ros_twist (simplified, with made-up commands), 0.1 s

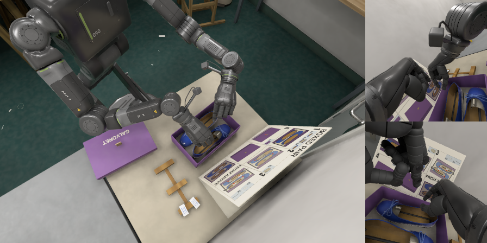R 614 -56 126, 33 23 -91, 92 -30 26, 2, tips 15 34 124, 16 59 126, 7 43 74, -10 41 65, -22 39 59. L 599 -6 204, 22 -57 -79, -29 74 -61, 0, tips 21 -44 80, 18 -48 125, 6 -44 74, -10 -40 66, -23 -39 60. Base. Camera 688 -354 902, -24 35 -91, 81 59 1

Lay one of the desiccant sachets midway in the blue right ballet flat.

right_twist: {linear: {x: 0.000, y: 0.000, z: 0.000}, angular: {x: 0.00, y: 0.00, z: 0.00}}
right_gripper: {position: 0.003}
right_thumb: {thumb_x: 0.001, thumb_y: -0.012, thumb_z: 0.000}
right_index: {index_x: 0.001, index_y: 0.021, index_z: 0.000}
right_middle: {middle_x: 0.000, middle_y: 0.000, middle_z: 0.000}
right_ring: {ring_x: 0.000, ring_y: 0.000, ring_z: 0.000}
right_little: {little_x: 0.000, little_y: 0.000, little_z: 0.000}
left_twist: {linear: {x: 0.000, y: 0.000, z: 0.000}, angular: {x: 0.00, y: 0.00, z: 0.00}}
left_gripper: {position: 0.000}
left_thumb: {thumb_x: 0.000, thumb_y: 0.000, thumb_z: 0.000}
left_index: {index_x: 0.000, index_y: 0.000, index_z: 0.000}
left_middle: {middle_x: 0.000, middle_y: 0.000, middle_z: 0.000}
left_ring: {ring_x: 0.000, ring_y: 0.000, ring_z: 0.000}
left_little: {little_x: 0.000, little_y: 0.000, little_z: 0.000}
cmd_vel: {linear: {x: 0.000, y: 0.000}, angular: {z: 0.00}}
